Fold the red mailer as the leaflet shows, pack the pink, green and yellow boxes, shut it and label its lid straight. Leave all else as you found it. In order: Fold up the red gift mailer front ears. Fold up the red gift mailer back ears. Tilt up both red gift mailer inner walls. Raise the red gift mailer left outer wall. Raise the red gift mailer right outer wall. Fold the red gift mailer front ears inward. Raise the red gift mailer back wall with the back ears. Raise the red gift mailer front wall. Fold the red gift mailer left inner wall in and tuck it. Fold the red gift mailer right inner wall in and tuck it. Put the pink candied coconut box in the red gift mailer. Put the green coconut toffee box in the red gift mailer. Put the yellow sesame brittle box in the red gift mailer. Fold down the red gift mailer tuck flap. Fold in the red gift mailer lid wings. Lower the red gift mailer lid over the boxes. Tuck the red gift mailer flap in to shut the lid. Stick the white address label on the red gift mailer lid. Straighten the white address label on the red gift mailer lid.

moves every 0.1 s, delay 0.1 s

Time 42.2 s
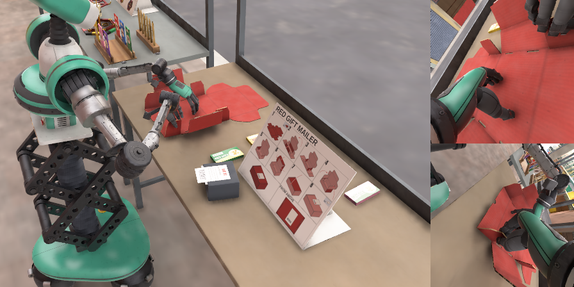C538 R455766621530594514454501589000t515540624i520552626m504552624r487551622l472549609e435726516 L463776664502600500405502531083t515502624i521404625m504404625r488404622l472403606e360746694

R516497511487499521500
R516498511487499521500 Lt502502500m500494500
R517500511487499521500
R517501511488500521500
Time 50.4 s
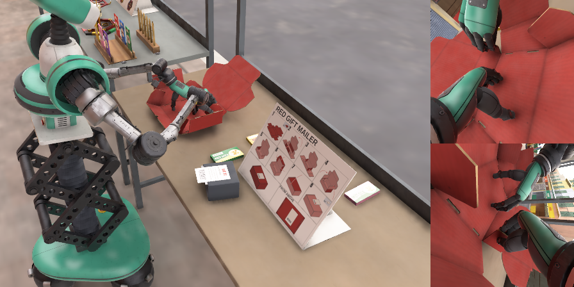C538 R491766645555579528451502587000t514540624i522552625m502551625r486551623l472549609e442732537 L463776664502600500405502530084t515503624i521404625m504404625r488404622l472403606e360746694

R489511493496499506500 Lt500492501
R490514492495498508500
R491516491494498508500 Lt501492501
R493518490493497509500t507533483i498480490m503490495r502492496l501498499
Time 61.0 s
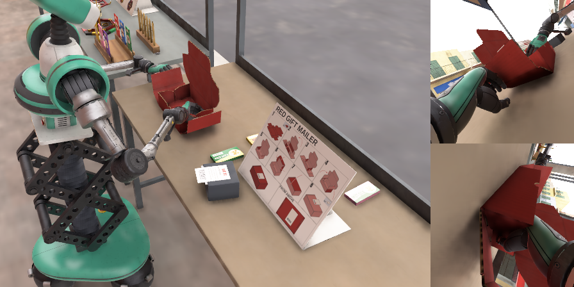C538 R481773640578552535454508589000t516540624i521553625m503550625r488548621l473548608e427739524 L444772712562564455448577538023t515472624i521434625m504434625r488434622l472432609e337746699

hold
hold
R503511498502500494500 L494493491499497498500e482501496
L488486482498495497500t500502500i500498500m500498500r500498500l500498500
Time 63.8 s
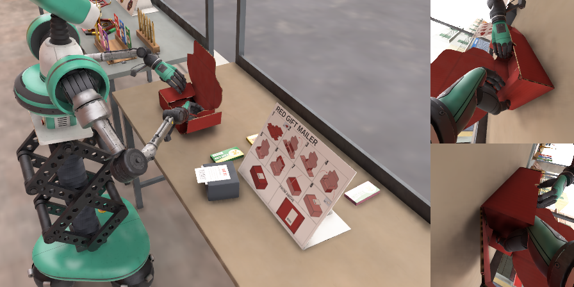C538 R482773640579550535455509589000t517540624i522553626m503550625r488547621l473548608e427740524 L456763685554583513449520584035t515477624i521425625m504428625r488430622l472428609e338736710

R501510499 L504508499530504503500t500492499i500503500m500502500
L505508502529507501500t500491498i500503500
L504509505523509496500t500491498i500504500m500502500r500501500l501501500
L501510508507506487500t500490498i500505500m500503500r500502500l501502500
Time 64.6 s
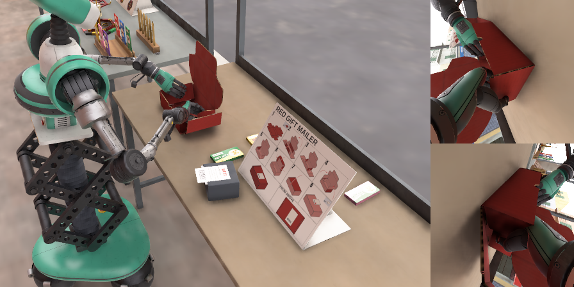C538 R482772640579550535455509589000t517540624i522553626m503550625r488547621l473548608e426740524 L457768688568562540455491589020t515466622i521429625m504433624r488433622l473431609e335735712

Lt501492498i500510498m500504499l500502500
Lt502490497
Lt502489497i500509499r500501500
Lt502487496i500510498l500501500
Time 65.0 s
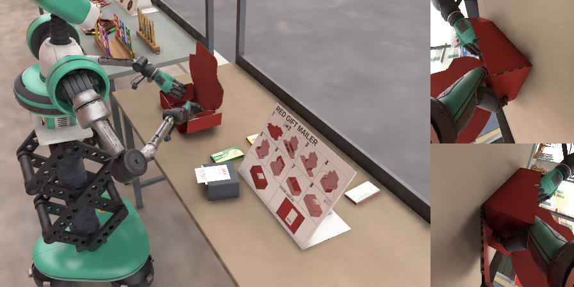C538 R482773640579551534455509589000t518540624i522553626m503550625r488547621l473548608e427740524 L458769688568561540455492589017t514466622i520432624m504436624r488435622l473433609e335735711

Lt503486496m500503499r500501500
L502507504t503485495m500504499r500501500l500501500
L502513503t503484495i500510498m500505499l500501500
L502518502t503487496i500509499m500504499r500501500
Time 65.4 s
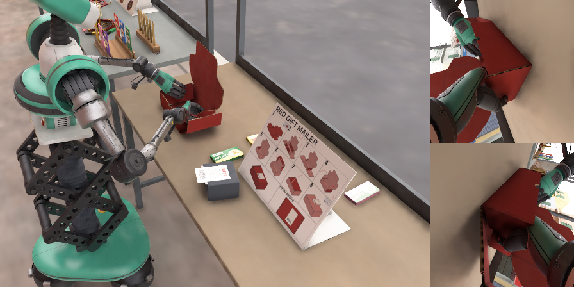C538 R482773640579551535455509589000t518540624i522553626m503550625r488547621l473548608e427740524 L457769688568561540455492589016t514465622i520432624m504436624r488436622l473434609e335735711

L502521502t504489497i500507499m500502500l500501500
L501521502t504491497
L500521502i501503499
L500522503t504491497i501502500m501500500
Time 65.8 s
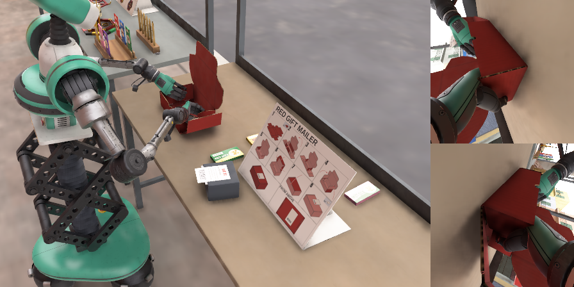C538 R482773640579551535455509589000t518540624i522553626m503550625r488547621l473548608e427740524 L458772688568561540455492589014t513465623i520436624m504438624r488437622l472435609e335736711

R501510500
Lt504491498i500501500m500499500
Lt504492498
hold
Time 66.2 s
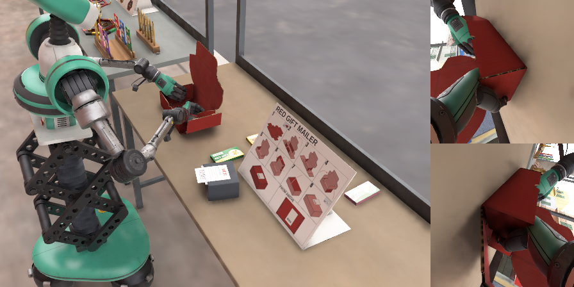C538 R482773639579551534455509589000t518540624i522553626m503550625r488547621l473548608e426740524 L458773688566564540454491588014t512466623i521436624m505438624r488437622l472435609e336736710

L501516503t504486495i500504499m500502500
L501512503t506474489i500510497m500505498
L501506503t506471487i500512496m500506498
L501501503t506470486i499513496m500507498r500502500l500502500
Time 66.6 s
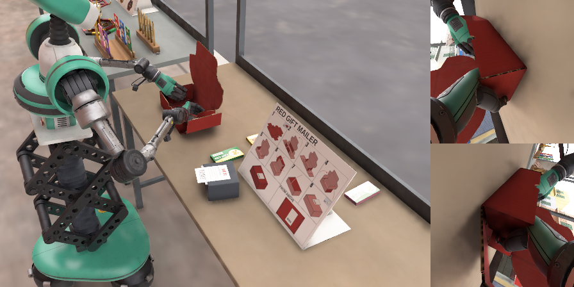C538 R482773639579551534455509589000t518540624i522553626m503550625r488547621l473548608e426740524 L458773688565564540454491588012t513465622i521437624m504439624r488437622l472435609e336736710

L501497502t506471486i499513495r500503500l500503500
L502495501t506471486i499514495m501508497
L502494501i500515495m501509497r500503500l500503500
Lt505471486
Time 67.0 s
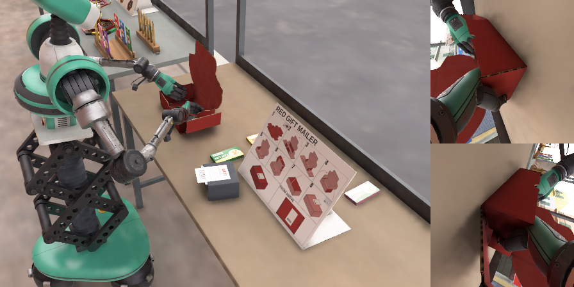C538 R482772640580550535455509589000t517540624i522553626m503550625r488547621l473548608e426740524 L457772689565563542454490588008t514462622i521438624m504439624r488439622l472437609e336736711

L501499501
L501501501
Lr500505498
hold
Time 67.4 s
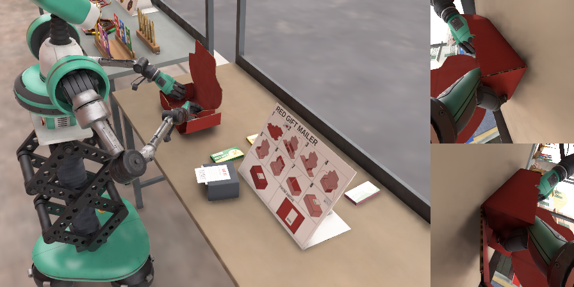C538 R481772640580549535455509589000t517540624i522553626m503550625r488547621l473548608e426740524 L458771689566562542454490588007t514461623i522439624m505440624r488440622l472439609e335736711

L502500501
hold
hold
L501506501t503474487i499512495r501503499
L501513501t502479491i499509497m499507497
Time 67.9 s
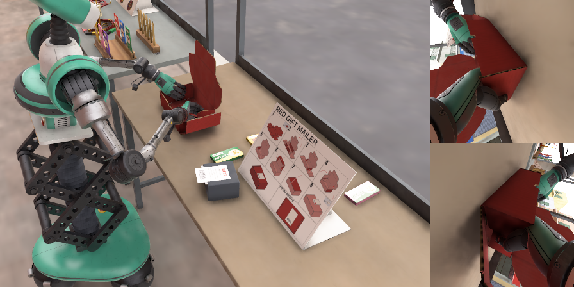C538 R481772640580549535455509589000t517540624i522553626m503550625r488547621l473548608e426740524 L458772689566562542454490588007t514462623i522439624m505440624r487442621l472439609e335736711

L501516501t502482493i499507498m499505498r500502500
L500519501t503484495i499505499m500503499r500502499
L500521501t503486495i499503499m500502499
L500522502t504487495r500500499
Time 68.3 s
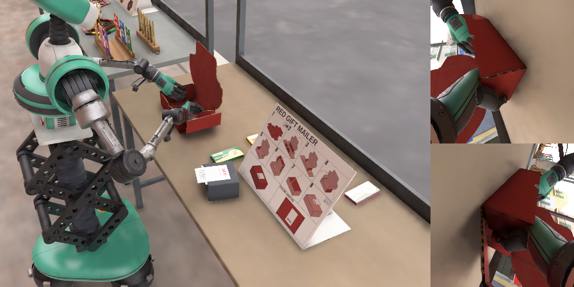C538 R482772640579550535455509589000t518540624i522553626m503550625r488547621l473548608e426740524 L458773689566563541453491588008t513463623i521440624m504441624r488443621l472439609e336736710

Lt504487496i500502499r500501500
Lt504488496
Lt504489497i500501500m500501500r500501500
hold
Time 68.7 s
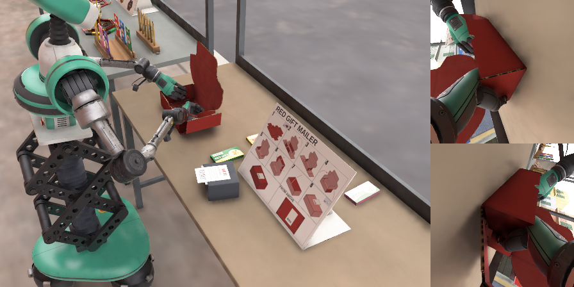C538 R482773639579550534455509589000t518540624i522553626m503550625r488547621l473548608e426740524 L458773689565565541454491588008t512464623i521441624m504442624r488443621l472439609e337736710

L500520502502502495500
Lt504489497
hold
hold
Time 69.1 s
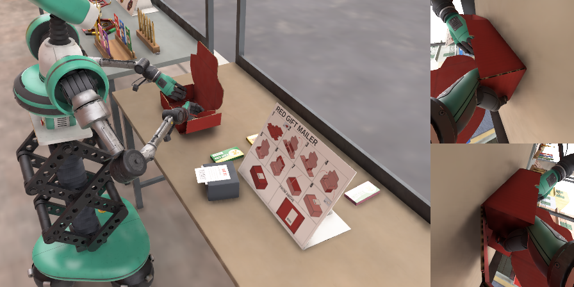C538 R482772639579550534456509589000t518540624i522553626m503550625r488547621l473548608e426740524 L458773688565564540454491588008t512464623i520441624m504442624r488443621l472439609e337736710

L499513501t503492498
L499506500t501498499
L499500499t500501500i500499500m500499500r500499500l500499500
L498494499
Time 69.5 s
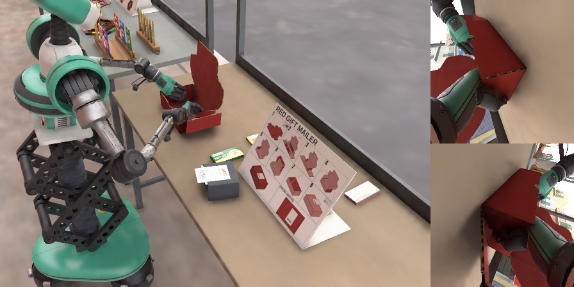C538 R482772640579550535455509589000t518540624i522553626m503550625r488547621l473548608e426740524 L458773688565565540455490589009t512465624i520441624m504441624r488443621l472439609e336736711

L496482498i500499500m500499500
L493470496e491494503
L491462495t499502500i500497500m500496500r500496500l500496500
L491461495t500507500i500492500m500492500r500490500l500491500
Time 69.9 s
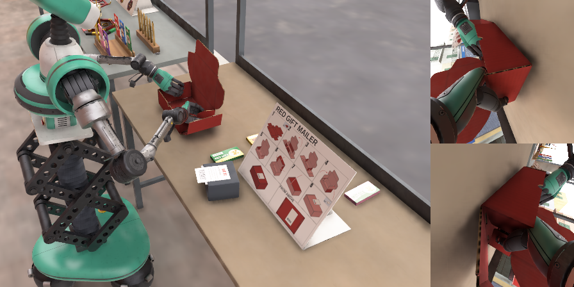C538 R481772640579549536455509589000t518540624i522553626m503550625r488547621l473547608e426740524 L455764687568561540455491589014t513468624i521437625m504440624r487442621l472439609e334734712

L495474497t502509500i500491500r500490500l500491500
Lt503507500i500492501m500495501
L501500501t502503500i500498501
Lt501499500
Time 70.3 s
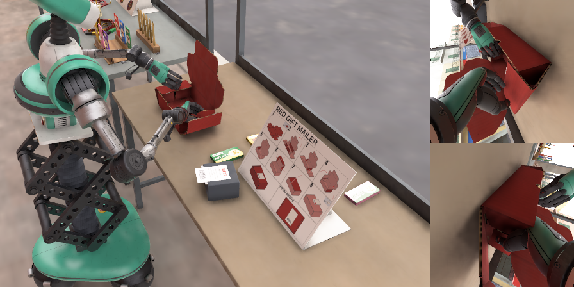C538 R481772640579549536455509589000t518540624i522553626m503550625r488548621l473548608e426740524 L453755686568561541455491589032t515476624i521428625m504432625r487432621l472429609e332731714

L500501501498500500500t500501500i501499500m500497500r500497500l500497500
R502512498502500497500 L499500505485500500500
L498498511472501500500t500503500i501496500m500496500r500496500l500497500
R502513497501500498500 L497497516465501500500t500503500i500495500m500497500r500496500l500497500e486493503
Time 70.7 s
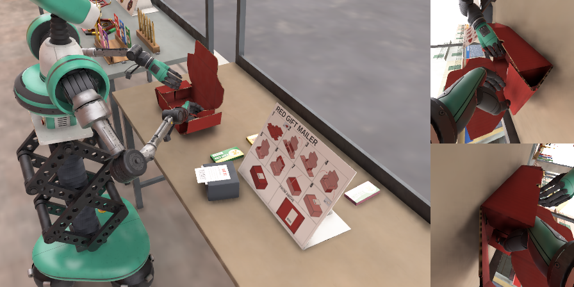C538 R481773640579550535455509589000t517540624i522553626m503550625r488548621l473548608e426740524 L452755687568566532455503589034t515477624i521427625m504429625r487429621l472427609e331730715

R502513497501500499500 L498497518463500500500t500503500i500497500m500497500l500497500e489510490
R502514497501500499500 L498498517462500499500t500504500i500497500m500496500r500496500l500495500e493522482
R502513497501500498500 L498499515465500499500
R502513497501500498500 L499509509477500499500i500501500
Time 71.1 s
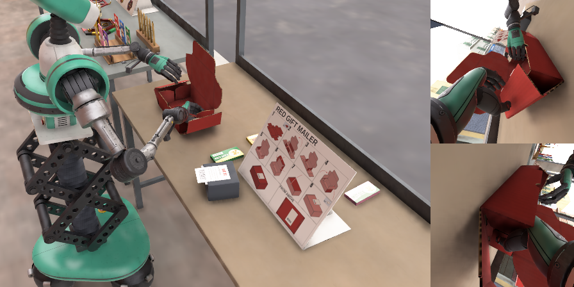C538 R481773640578552535455509589000t517540624i522553626m503550625r488547621l473548608e427740524 L451754692569572494456548576042t515481624i521423625m504425625r487425621l472422609e326731713

L501517503i500501500
L502515499
Lt501501501
Lt503502501
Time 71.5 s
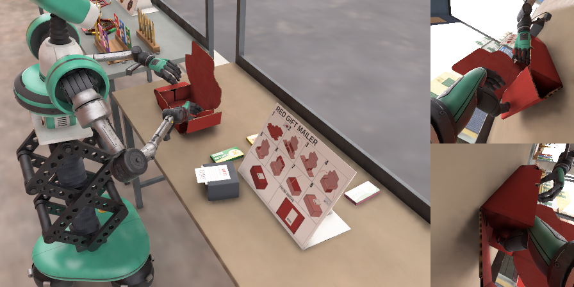C538 R481773640578553534455509589000t517540624i522553626m503550625r488547621l473548608e427740524 L450757694570570485457558569042t512481624i521424625m504424625r487423621l472421609e327737708

Lt504502501
Lt505502501
Lt506502501
L501503499498501501500t506505500i500498500m500497500r500497500l500498500
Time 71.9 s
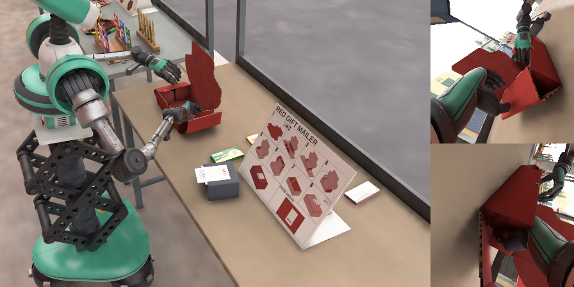C538 R481773640578553534455509589000t517540624i522553626m503550625r488547621l473548608e427740524 L450757694569570485456558569044t512482624i521424625m504424625r487423621l472421609e326737708

L498495502495502500500t507505500
L494488507491504500500t507505500i500497500l500498500
L490492516488505499500t505505500i500496500m500497500r500497500l500497500
L489504523486506499500t499503500m500497500r500497500l500496500
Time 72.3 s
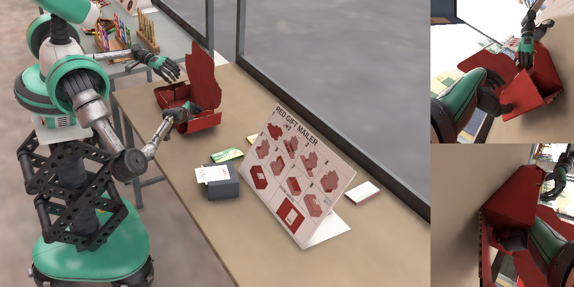C538 R481773640578553534455509589000t517540624i522553626m503550625r488547621l473548608e427740524 L448754696569569477459563566051t518487624i521421625m504421625r487421621l472419609e326737708

L492516521485506499500t497502500i500496500m500496500r500495500l501495500
L497522513485506499500t496501500l501497500
L503521501487505499500t497502500i500497500m500497500r500497500l501498500
L507515492490504500500l500499500
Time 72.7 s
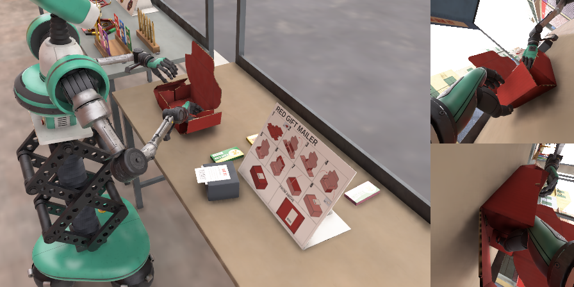C538 R481773640578553534455509589000t517540624i522553626m503550625r488547621l473548608e427740524 L445760702567560457465577554058t516490625i521417625m504417625r487416621l473414609e331741704

L510504489494502500500t499501500
L511497489500500501500t500499500m501500500r500503500l500503500
L510493488510498504500t500491500i499505500m501503500e493492509
L509493484519496507500t501481498i499510499m500505499r500506500l500506500e486486516
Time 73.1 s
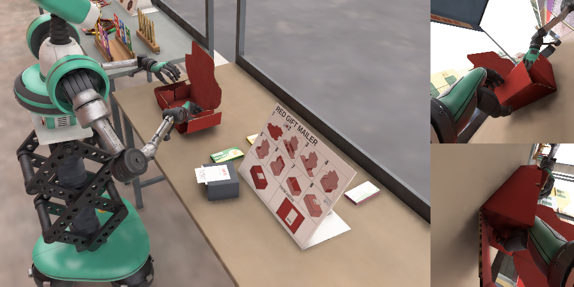C538 R481773640578553534455509589000t517540624i522553626m503550625r488547621l473548608e427740524 L449761698566558453466579551060t515491625i521415625m504416625r487416621l473415609e336744702

L509495482523496507500t502471495i499516499m500509499e486483518
L510498481523496506500t503467491i500518497m500510498r500504500l500504500e492482517
L510500482521496505500t502478493i500512498m500507499
L509501482518497504500t500489497i500513497m500510499r500506500l500505500
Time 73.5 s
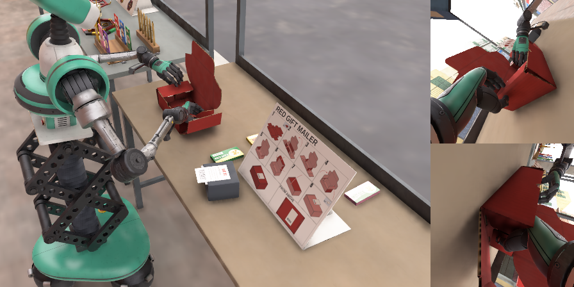C538 R481773640578553535455509589000t517540624i522553626m503550625r488547621l473548608e427740524 L452760691562575478456557570020t517463620i521431624m504426624r487422621l473420609e332737709

L508502483516498503500t499502501i500507499m500507500r500510500l500510500
L507503487513500503500t500507503i500505500m500505501r500512500l500511500
L504503491508500502500t501505502i500500501m500500501l500508500
L503502495t502502501i500496501
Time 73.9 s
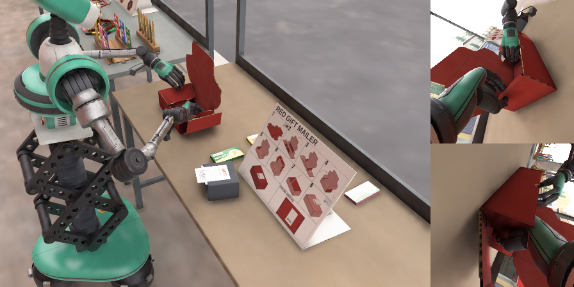C538 R481773640578553534455509589000t517540624i522553626m503550625r488547621l473548608e427740524 L454761687559581496453539579019t513469622i521437624m504433624r487432621l473430609e333732713

Lt502501501i500496501m500498501
Lt502502501i500496501
Lt502502501
Li500498500m500499500
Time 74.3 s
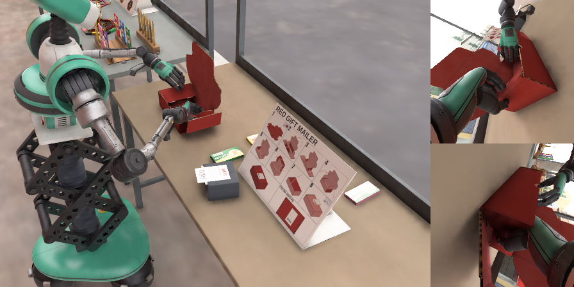C538 R481773640578553534455509589000t517540624i522553626m503550625r488547621l473547608e427740524 L455761686559581497452538579027t513474624i521432625m504431625r487435621l473432609e334732714

Lt502501500
L502503498506501502500
L506507494521502505500r500498500l500499500e515487511
L508509492534502508500t501500500i500498500l500498500e524488510
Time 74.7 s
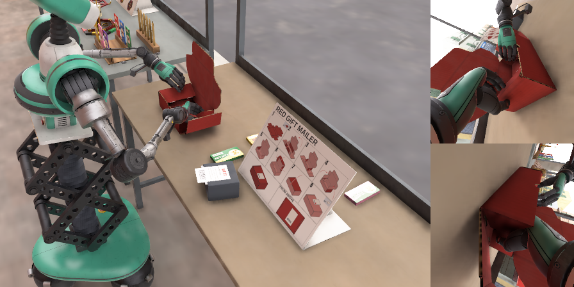C538 R481773640578553534455509589000t517540624i522553626m503550625r488547621l473547608e427740524 L455762686557582501452532582030t514476624i521431625m504431625r487435621l473432609e335732714

L507509494536501506500t501489498i500503499m500502499r500500501l500501500e524495503
L506507497532502503500t502476494i500509498m500505498
L505507501529507500500t503464487i500516496m500509497r500502500
L505508503524510496500t504465486i500516496
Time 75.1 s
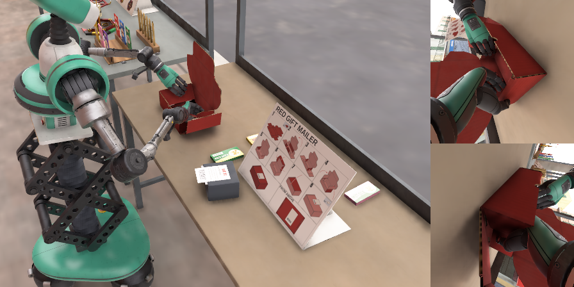C538 R481773640578553534455509589000t517540624i522553626m503550625r488547621l473547608e427740524 L457765686553575539454487588025t515473624i521433624m504434624r487434622l472433609e343729716

L502509504507507487500t503468487i500515496m500506499r500502500l500501500
L499511504492503482500i500512496m500504499r500503500l500503500
L500514504490501487500i499512496m500504499
L503516502495500495500t506475489i499514495m500504499r500504500l500504500
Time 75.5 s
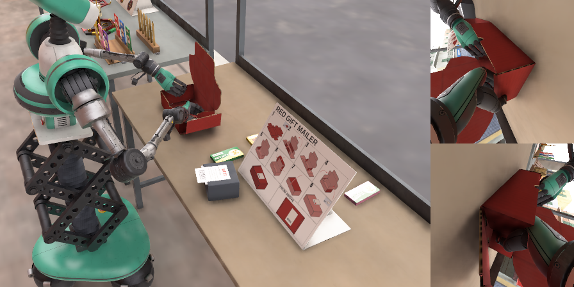C538 R481773639578553533456509589000t517540624i521554626m503549625r488546621l473547608e427740524 L457766688568561540458489590006t512461621i521440623m504441622r487437622l472435609e338728717

L504515501t507475489i499513496
hold
hold
L504518502t507477490i500509497m500502500
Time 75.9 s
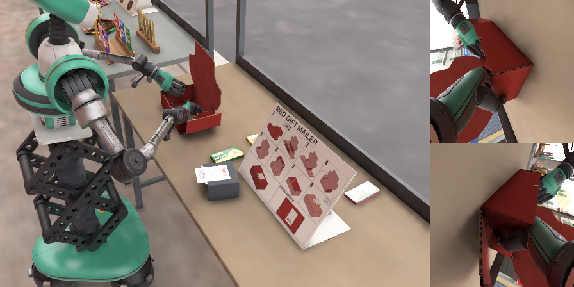C538 R481773639578553533456509589000t517540624i521553626m503549625r488546621l473547608e427740525 L458767688570560539457492590005t511462621i520442623m504442622r487440622l472438609e336728716

L503524502t506482493i500506498m500500501
L503526502t506486495i500505499m500499501
L502523501t506488497i501504500
L501522501t506490498i501503500m500499501
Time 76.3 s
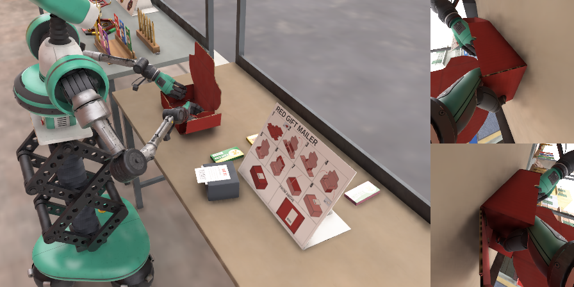C538 R481773639578553533456509589000t517540624i521553626m503549625r488546621l473547608e427740525 L458771689570560539457492590007t510463621i520441623m504441623r487440622l472438609e336729716

L501523501t506491498i501502500
hold
Lt505491497i500499500m500499500
R501512500 L501519503
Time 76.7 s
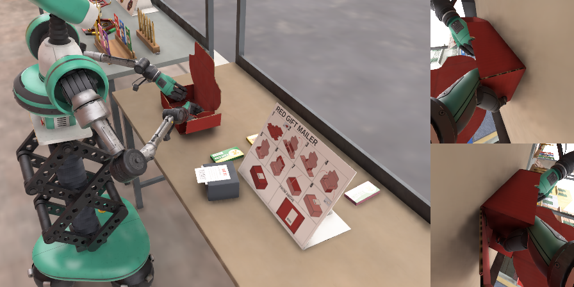C538 R481773639578553533456509589000t517540624i521554626m503549625r488546621l473547608e427740525 L458773688567563538457491590009t511465623i521443624m504440624r487440622l472438609e338730715

Lt505492498
hold
L501517503t505487496i500503499m500503500r500502500l500502500
L501512503t506476490i499509497m501506498
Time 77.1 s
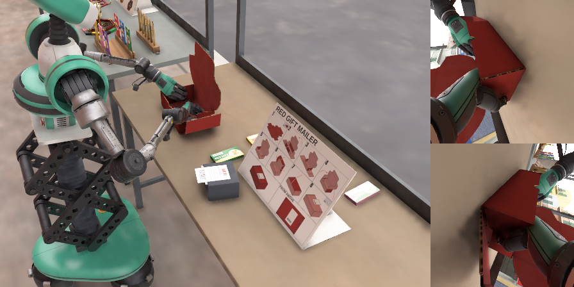C538 R481773639578553533456509589000t517540624i521554626m503549625r488546621l473547608e426740525 L458773688566564538457491590010t512465623i521442624m504439624r487440622l472438609e338730715

L501507503t507469485i499512495m501507497
L501502503
L501498502t506472487i500512496m500505499r500501500l500501500
L501495502t505476489i500511496m500504499
